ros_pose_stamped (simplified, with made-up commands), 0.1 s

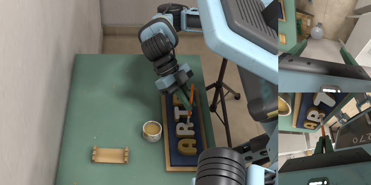R 333 -16 131, -52 52 -68, -72 -70 1, 9. L 395 477 330, 0 0 -100, 0 100 0, 110. Base. Camera 525 749 1016, -3 -68 -73, -100 2 2
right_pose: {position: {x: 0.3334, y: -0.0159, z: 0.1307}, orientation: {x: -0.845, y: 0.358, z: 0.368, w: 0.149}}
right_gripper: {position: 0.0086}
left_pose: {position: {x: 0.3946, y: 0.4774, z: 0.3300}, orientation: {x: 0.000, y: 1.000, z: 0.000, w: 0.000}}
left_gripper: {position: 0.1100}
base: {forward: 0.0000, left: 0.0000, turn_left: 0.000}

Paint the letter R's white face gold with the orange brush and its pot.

right_pose: {position: {x: 0.3413, y: -0.0068, z: 0.1297}, orientation: {x: -0.845, y: 0.358, z: 0.366, w: 0.152}}
right_gripper: {position: 0.0000}
left_pose: {position: {x: 0.3949, y: 0.4775, z: 0.3299}, orientation: {x: 0.000, y: 1.000, z: 0.000, w: 0.000}}
base: {forward: -0.0001, left: 0.0003, turn_left: 0.000}
